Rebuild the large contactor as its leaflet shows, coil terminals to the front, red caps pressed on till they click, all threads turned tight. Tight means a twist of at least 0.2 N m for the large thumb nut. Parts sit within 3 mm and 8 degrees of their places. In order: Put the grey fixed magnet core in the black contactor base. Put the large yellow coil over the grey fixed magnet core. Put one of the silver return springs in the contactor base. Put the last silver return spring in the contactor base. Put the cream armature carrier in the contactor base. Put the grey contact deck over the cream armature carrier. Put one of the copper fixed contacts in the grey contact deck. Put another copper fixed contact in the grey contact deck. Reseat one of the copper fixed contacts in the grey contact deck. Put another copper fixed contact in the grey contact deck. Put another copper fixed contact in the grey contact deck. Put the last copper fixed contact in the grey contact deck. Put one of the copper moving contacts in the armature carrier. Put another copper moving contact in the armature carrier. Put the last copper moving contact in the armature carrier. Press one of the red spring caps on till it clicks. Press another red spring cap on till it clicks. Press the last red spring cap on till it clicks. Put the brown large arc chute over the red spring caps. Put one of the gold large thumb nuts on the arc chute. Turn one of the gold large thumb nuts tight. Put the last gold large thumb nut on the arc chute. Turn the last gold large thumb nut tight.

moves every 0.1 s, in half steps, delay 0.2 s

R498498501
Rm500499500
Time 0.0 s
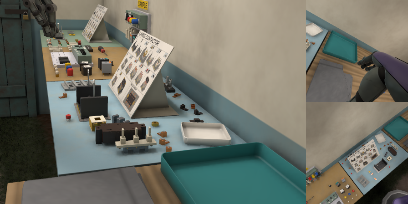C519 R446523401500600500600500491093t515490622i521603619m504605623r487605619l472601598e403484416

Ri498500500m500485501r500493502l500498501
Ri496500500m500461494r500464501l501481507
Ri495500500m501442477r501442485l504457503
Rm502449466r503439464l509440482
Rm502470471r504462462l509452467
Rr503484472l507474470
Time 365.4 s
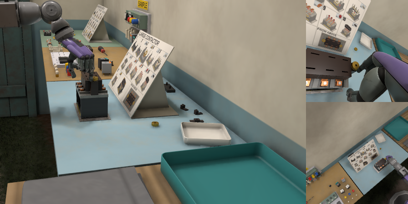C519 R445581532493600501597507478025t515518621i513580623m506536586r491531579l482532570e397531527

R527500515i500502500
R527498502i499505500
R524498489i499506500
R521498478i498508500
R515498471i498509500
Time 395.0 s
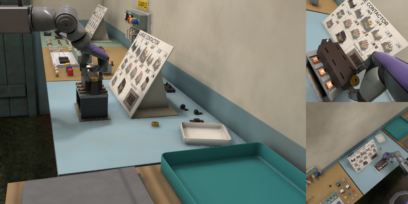C519 R456583534498600498575503566019t515523622i515577623m507536586r491531579l482532570e414532510

hold
R495474496
R495454496
R511450494i500501499
R532468493498498497500i499504500
R557500486496498495500
R575534482494498495500i499501500
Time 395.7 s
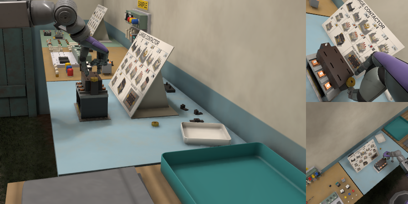C519 R457575533498600498575503566016t515523622i516572623m507536586r491531579l482532570e416526510

R590558478492498493500i500499500
R597570478491498492500i500498500
R598576477493500491500
R600576475493500491500
R600574475493498491500
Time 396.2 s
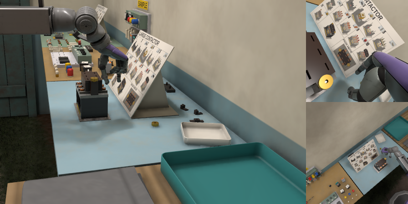C519 R478586529502600492574504567017t515523622i515573623m507536586r491531579l482532570e436537508

R601574477491498489500
R595572479493498491500
R590566478493500491500
R571552480494500492500
R550538486495500494500
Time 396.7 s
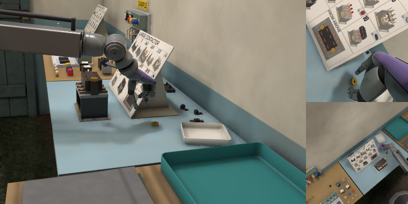C519 R503605524509599486573503568017t515523622i515572623m507536586r491531579l482532570e458553507

R527518492
hold
R499498498
hold
hold
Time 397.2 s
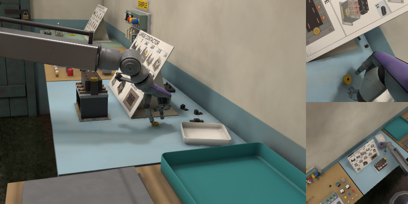C519 R512612522512598483573503568017t515523622i515572623m507536586r491531579l482532570e464558506

hold
hold
hold
R497496500
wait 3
R494508502
R491518507499498498500
R492524506
R496522501t500501500i500495499
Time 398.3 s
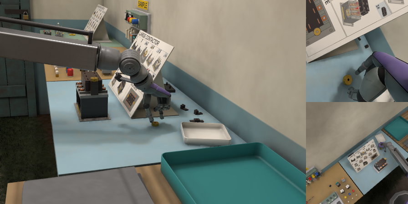C519 R512613522512598483573503568017t515523622i515572623m507536586r491531579l482532570e463560507

R499514498t500504500i500491499
Ri500494499
Rt500504500i500498500
Rt500504500
hold
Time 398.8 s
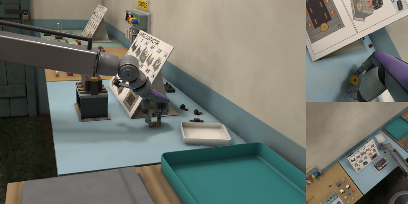C519 R511617523513598483573503569010t515526622i515565622m507536586r491531579l482532570e463563508

Rt500504500i500498500
Rt500505500
Rt501500500i500499500
Rt501505498i500496499r500500498
Rt502511496i502490498m500498496r500499496l501500497
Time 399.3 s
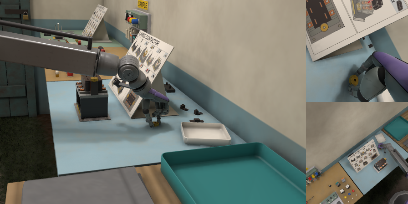C519 R511617523513598483573503569007t514529622i515566623m507536586r491531579l482532570e463563508

Rt502515495i502486497l501499496
Rm500498496r500499496l502499496
Rm500498496r500499496l502499496
Rm500498496r500499496l501500496
Rm500499496r500499496l501499496
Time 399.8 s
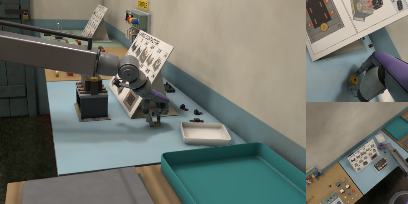C519 R511617523513598483573503569004t515531621i515565623m507534582r492530575l483531566e463563508

Rt501509497i501492498m500499496r500499496l501499496
Rt501505499i501496499m500499496r500499496l500500497
R496486498m500499496r500499496
R498466497i501495499m500500497r500500496
R493436501t500505499
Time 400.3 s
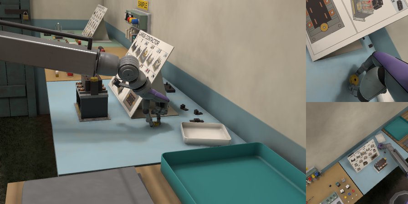C519 R511617523513598483573503569004t515530621i516565622m507532576r492529569l484530559e462562507

R487406505
R471390518
R454384528500498500500
R430406544500496500500t501507498i500493499r500501498
R409438559t501508498i501492499m500500498r500500497
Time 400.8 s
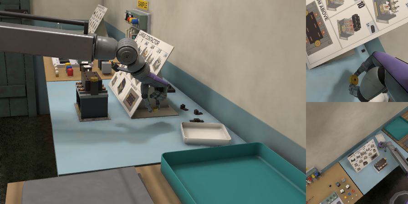C519 R508598525513598483573503569004t515530622i516565622m507532574r492529567l483531558e457543510

R393460568501496502500t501510497i501490498m500500497r500500497l501500500
R384466573501494502500t502511496i502488497r500500496l501500499
R384466573t502513496i502487497m500500498
R384464573500496500500i502487497
R385466574500496500500
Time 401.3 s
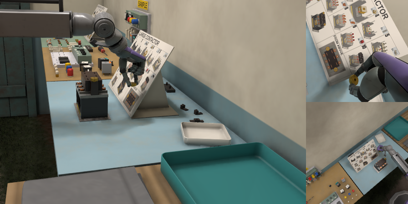C519 R487585539514598483570502571003t515530622i516565622m507533571r492529566l483531558e438535520

R387470573501494502500
R389476572501494502500
R394480565
R412492556501496502500
R437508539
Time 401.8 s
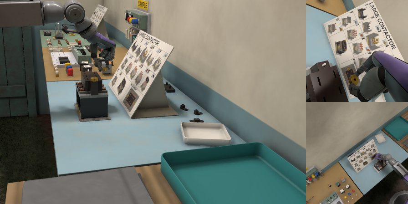C519 R456577559515598484567502574003t515531622i516565622m507533570r492529564l483531557e407528536

R463516524
R483510508
Rt501508497i501491498m500500499
Rt500504498i500495499m500500501l500500501
Rr499500499l500500502
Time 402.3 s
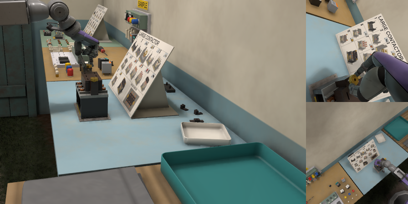C519 R445579566514598484566502575003t515530622i516565622m507533570r492529564l483531557e399530540

Rt501505499m500500503r499500500l500500503
R499498498t501506499i501496499
hold
R502500499
R502502499
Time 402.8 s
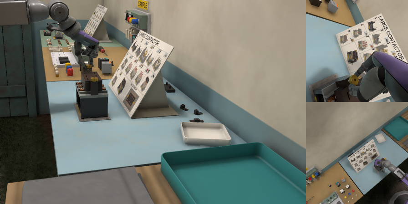C519 R445579566514598484566502575004t515530622i516565622m507533573r492529566l483531558e399530540

R502504499
R499506498
R499508498
hold
R499500498
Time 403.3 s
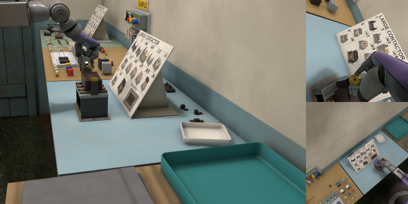C519 R445581566514598484566502575004t515530622i516565622m507533573r492529566l483531558e400531540

R499498498i500494499m500500501r500501499l501500502
Ri500495499
hold
R499498498503504500500r500500499
R499498498503530500500
R502498499500556500500
R500498500500572500500
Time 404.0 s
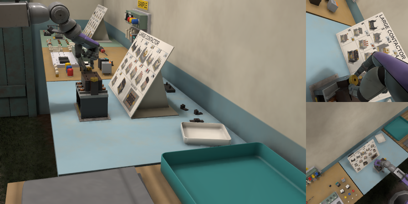C519 R445581566513598485571502570004t515530622i515565622m507533574r492530567l483531559e399532541

R500498500500576500500t501507498i501494499m500500499r500500498
R500498500499578498500t501509497i501492499m500500498r500500497l501500500
R502498499499578498500t502510497i501490498m500500497l501500499
R500498497499578498500t502511497i501489498r500500497
R500498497500574500500t502509497i501491498
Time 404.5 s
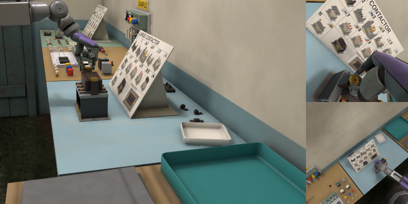C519 R445581567501598480599502515004t514530622i516565623m507533572r492529566l483530558e396532555

R500498497497548500500t500503499i500497499m500500501r499500500l500500501
Rt500499500i500501500r500500501
R499498498498504501500
Rt500499500i500502500
hold
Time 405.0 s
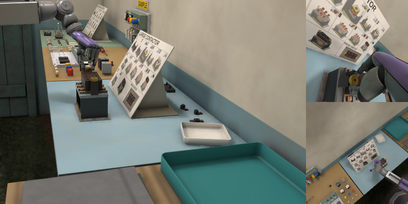C519 R445581566495598480598501480006t514528622i515566623m507533572r492529566l483530558e399532564

Rt500497500i500503500
Rt501493500i500507501m500501503r499500503l500500502
Rt501491500i500510500m500502506r499501505l500501505
Ri500507500m499502509r499501506l500500504
Rm499502506r500502505l500501508
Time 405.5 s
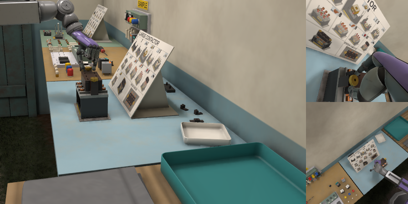C519 R445581566494598480598502480014t514524622i515571623m507533574r492529568l483530559e400532564

Rr500501503
R496498498504500499500m500501503r500501503
R488498494523502500500i499501500m500501503r499500502
R480496490541502501500r500500502l500501502
R474494482534502501500m500501502r500500502l500501502
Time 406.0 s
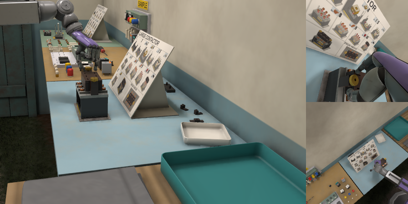C519 R445581567494599486598503480023t515519622i515577623m506536583r492531576l482531568e399531562

R471496482518500501500m500500502l500501502
R470498488i500499500m500500502l500501502
R469498496m500500502
R469498506i501496500
R474500515i501493500m500500501
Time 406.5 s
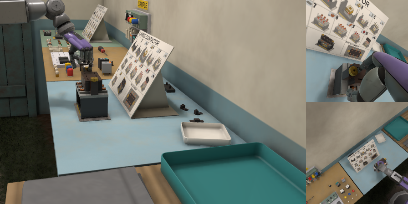C519 R438581564494600502598506480026t515518622i514582623m506536586r492531578l482532570e392530552

R482500526i502491500
R493500533i503489501
R507500538
R520500535i502498500
R525498516i500502500
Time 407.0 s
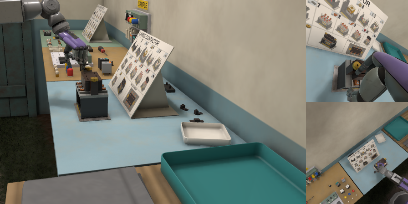C519 R435581569494600502598506479021t515518622i516572623m506536586r492531578l482533570e390531557

R527498502i499505500
R526498488i499505500
R522498480i499506500
R515498471i498508500
R504498466i498507500
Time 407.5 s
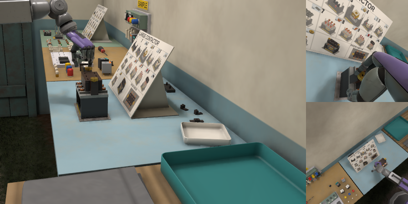C519 R441581571493600502598507480021t515519622i516573623m506536587r492531578l482533570e396530558

R490498467
R479498473
R475498484i500498500
R472500494i500496500
R472500507i500495500
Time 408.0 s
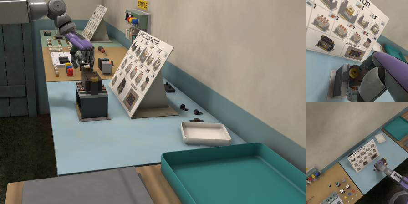C519 R439581564494600502598507480025t515519622i514581623m506536587r492531578l482533570e393530552

R474498515i501493500
R481498525i502491500
R491500535i502489500
R505500539i503491500
R519500541i503494500
